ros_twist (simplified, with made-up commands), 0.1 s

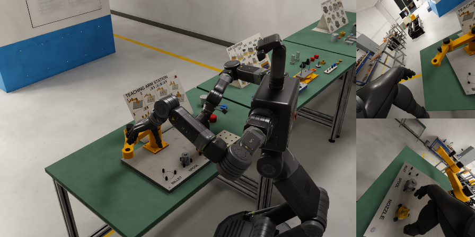R 348 17 115, 0 0 -100, 51 86 0, 80, tips 15 -1 124, 24 94 126, 6 94 125, -10 41 65, -21 39 59. L 402 479 382, 0 0 -100, -100 1 0, 96, tips 15 12 123, 21 -106 124, 4 -106 125, -13 -107 122, -28 -104 102. Base. Camera -205 1503 1234, 35 -77 -53, -92 -40 -3

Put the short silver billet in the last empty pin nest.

right_twist: {linear: {x: 0.057, y: -0.167, z: 0.101}, angular: {x: -0.02, y: -0.02, z: -0.36}}
right_gripper: {position: 0.081}
right_thumb: {thumb_x: 0.000, thumb_y: 0.000, thumb_z: 0.000}
right_index: {index_x: 0.000, index_y: 0.000, index_z: 0.000}
right_middle: {middle_x: 0.000, middle_y: 0.000, middle_z: 0.000}
right_ring: {ring_x: 0.000, ring_y: 0.000, ring_z: 0.000}
right_little: {little_x: 0.000, little_y: 0.000, little_z: 0.000}
left_twist: {linear: {x: 0.000, y: 0.000, z: 0.000}, angular: {x: 0.00, y: 0.00, z: 0.00}}
left_gripper: {position: 0.096}
left_thumb: {thumb_x: 0.000, thumb_y: 0.000, thumb_z: 0.000}
left_index: {index_x: 0.000, index_y: 0.000, index_z: 0.000}
left_middle: {middle_x: 0.000, middle_y: 0.000, middle_z: 0.000}
left_ring: {ring_x: 0.000, ring_y: 0.000, ring_z: 0.000}
left_little: {little_x: 0.000, little_y: 0.000, little_z: 0.000}
cmd_vel: {linear: {x: 0.000, y: 0.000}, angular: {z: 0.00}}
